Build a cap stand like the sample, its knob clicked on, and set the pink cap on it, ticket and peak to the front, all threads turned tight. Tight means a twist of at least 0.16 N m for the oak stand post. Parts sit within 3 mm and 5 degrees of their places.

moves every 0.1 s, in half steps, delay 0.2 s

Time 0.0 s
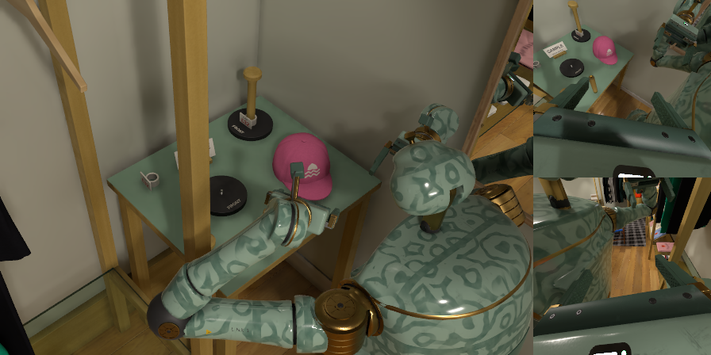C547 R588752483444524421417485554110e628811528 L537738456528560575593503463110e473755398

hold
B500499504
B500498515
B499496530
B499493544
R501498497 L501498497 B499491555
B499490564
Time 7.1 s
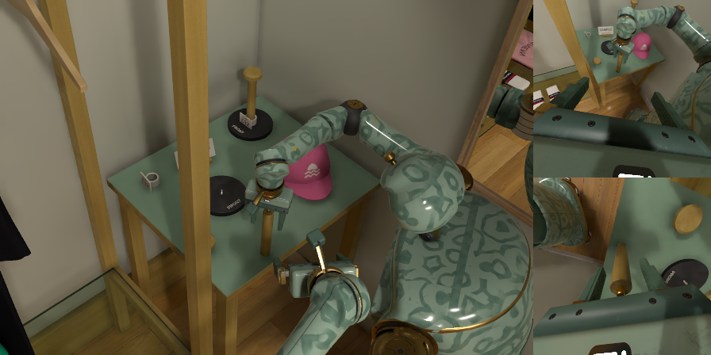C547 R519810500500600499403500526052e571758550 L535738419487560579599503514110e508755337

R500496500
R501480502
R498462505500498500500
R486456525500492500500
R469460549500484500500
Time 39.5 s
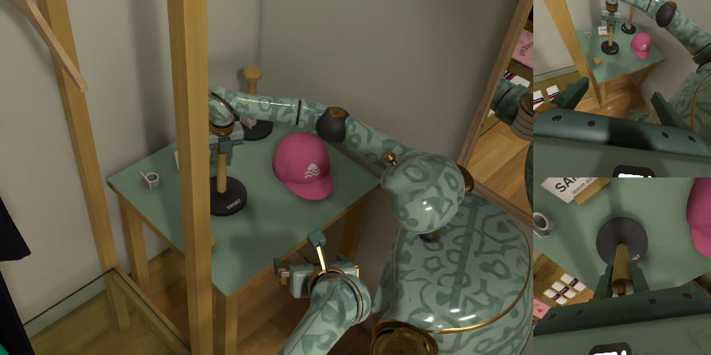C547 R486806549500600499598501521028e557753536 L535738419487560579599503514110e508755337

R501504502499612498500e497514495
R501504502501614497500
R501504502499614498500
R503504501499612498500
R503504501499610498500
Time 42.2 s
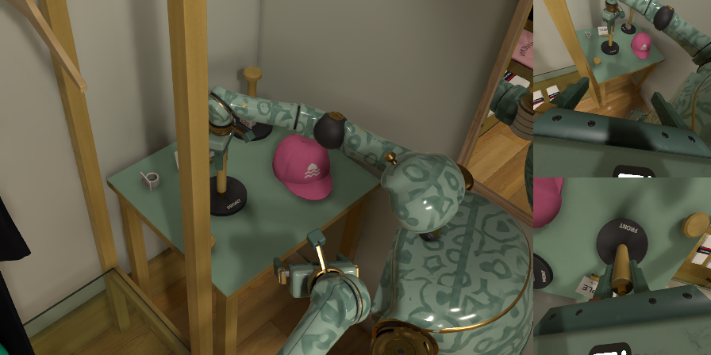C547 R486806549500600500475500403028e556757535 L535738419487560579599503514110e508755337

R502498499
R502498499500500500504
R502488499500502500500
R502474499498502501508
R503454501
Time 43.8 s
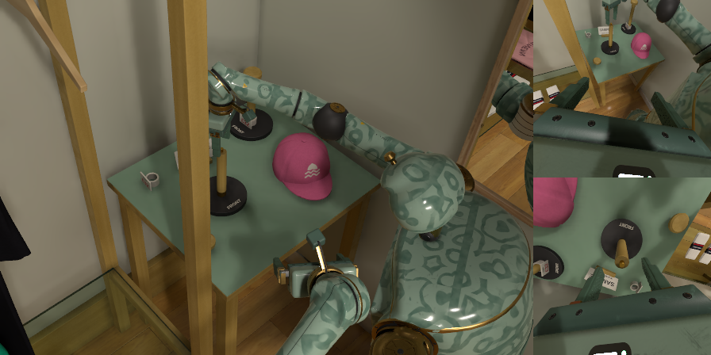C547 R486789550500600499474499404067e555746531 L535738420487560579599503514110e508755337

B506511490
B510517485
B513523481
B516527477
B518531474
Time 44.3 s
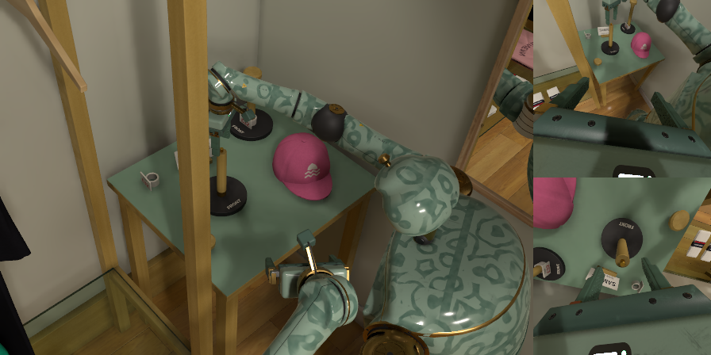C547 R486789550500600499470499404067e554746529 L530738419489560579599503511110e502755337

B521535471
B522537469
B523539467
B523540466
B524540466
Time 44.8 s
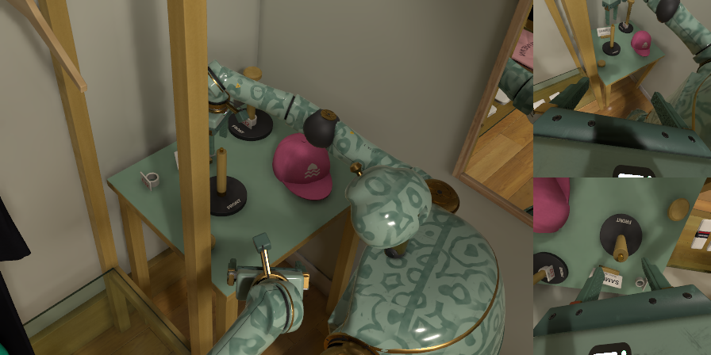C547 R483789551500600499461499408067e549746524 L513738416498560580600503501110e478755338

B523539467
B522537468
B521535471
B519531474
B516527477
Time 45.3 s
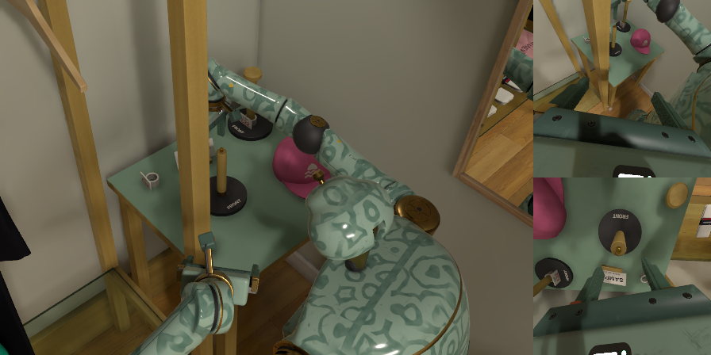C547 R480789553500600499450499414067e542746518 L493738415508560580599503488110e449755342

B513523481
R504498500 B510518485
B507512490
B503506495
hold
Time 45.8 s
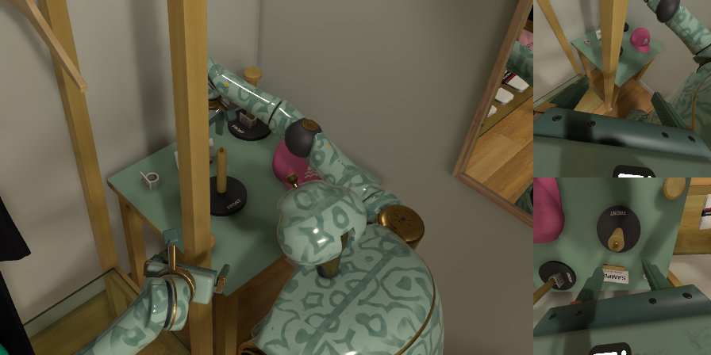C547 R478789554500600499444499417067e538746515 L481738416513560579598503481110e431755347

hold
hold
hold
R500498500
R502496499 L502504499e501500488
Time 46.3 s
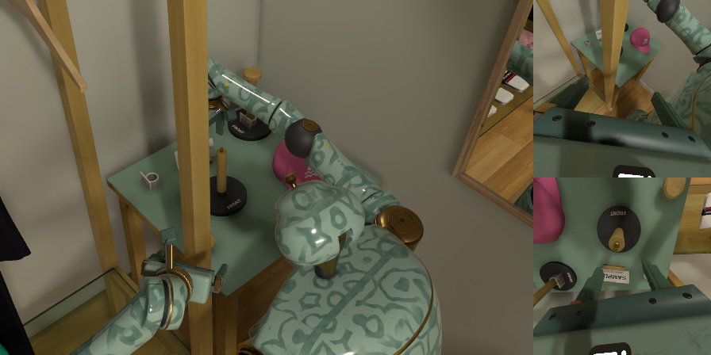C547 R479789555500600499443499418067e537746514 L481738416514560579598503481110e429755347

R502494499e507506510 L500514500e501504475
Re508512516 L498524501e500512473
Re509516518 L498530501e497518481
Re507518519 L500532500e496524488
Re507518519 L502534499e498522483
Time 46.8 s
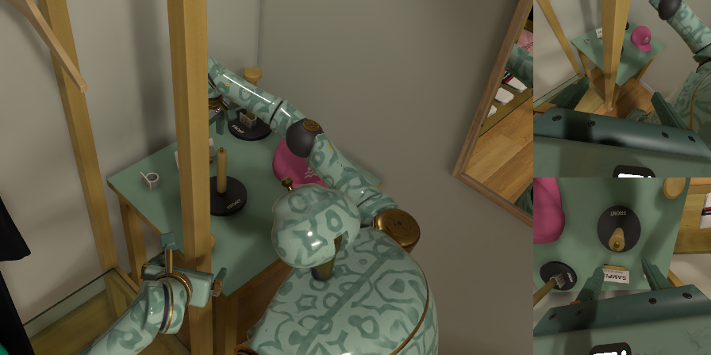C547 R479789555500600499443499418067e538748516 L481742416514560579598503481110e429756343

Re505516515 L500534500499500498500e501518475
R501500497e503516514 L496534504498500496500e498524483
Re501514511 L492532506498500496500e495528498
R500500500 L492526506e495526503
R500500500 L496514504497500499500e494514505
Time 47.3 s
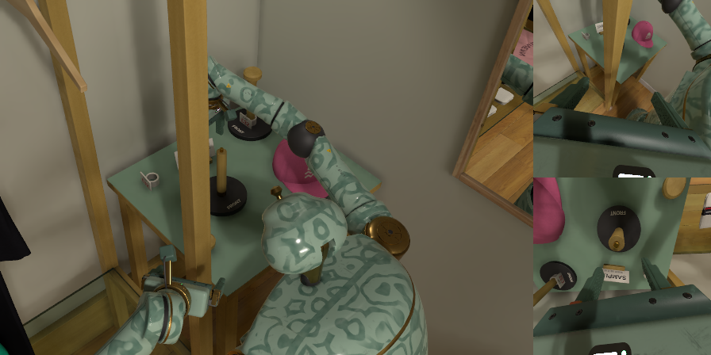C547 R479789554500600499443499418067e540752521 L480752417514561578598501481110e428762339

hold
hold
hold
hold
hold
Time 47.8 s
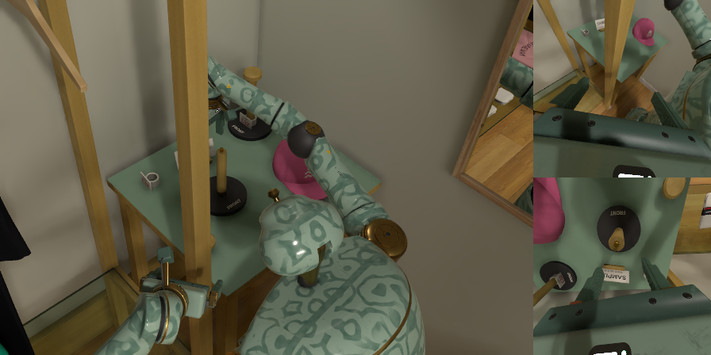C547 R479789555500600499443499418067e539754522 L479754418515561578598501481110e427766340

R504496496501494502500
R508494489504486503500
R512492483506478504500
R515490477507472505500
R516488474510468506500
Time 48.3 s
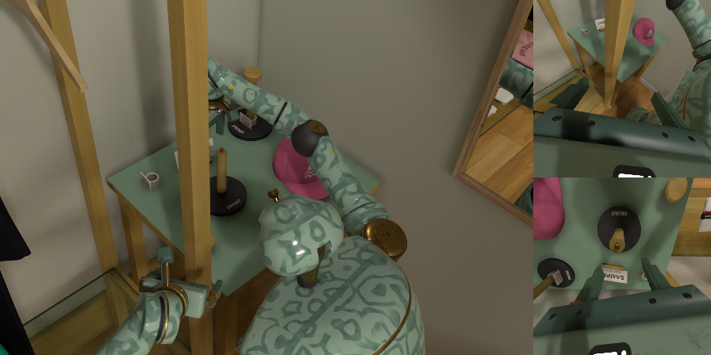C547 R480788553499600501449500414067e542754523 L479754418515561577598501481110e427766340

R515486472510466506500
R512486470509464504500
R507486470511464504500
R501488470511464504500
R494490470511464504500
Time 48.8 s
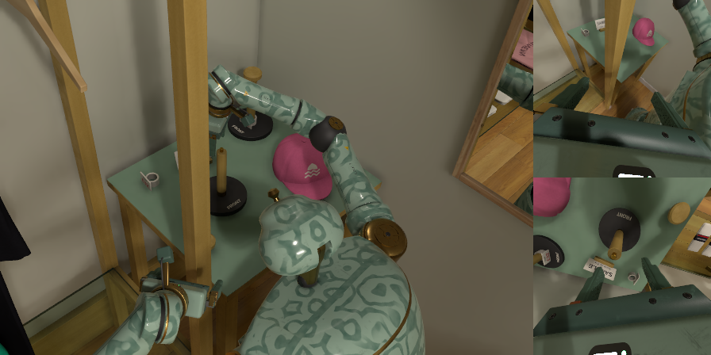C547 R483785546492599509477507403067e553755529 L479754418515561577598500481110e427766340

R484496472512464501500
R478500478512466501500
R472506485514466502500
R469510491514466502500
R467514496513466500500
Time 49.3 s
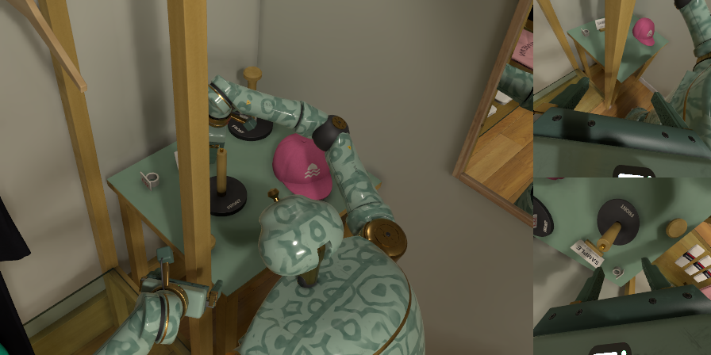C547 R479784539486598516510518402067e555754529 L479754418515561577598501481110e427766340

R466516499513466500500
R468516503515466499500
R470518506517466498500
R472518507517466498500
R472520507517466498500
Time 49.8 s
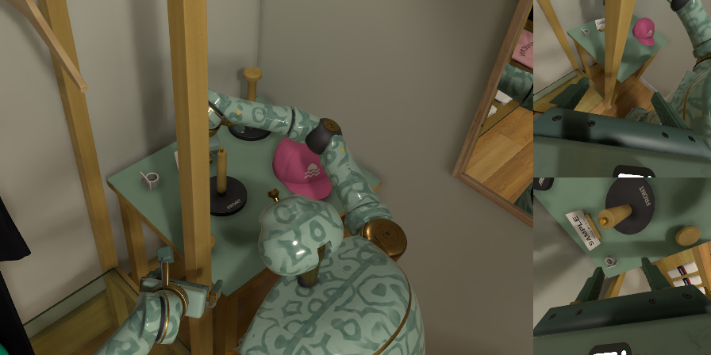C547 R470788539480595524540530413067e551756528 L479754418515562577598501481110e427766340

R471520510517466498500
R471520510517468498500
R474520511518468496500
R474520511518468496500
R474522511518468496500
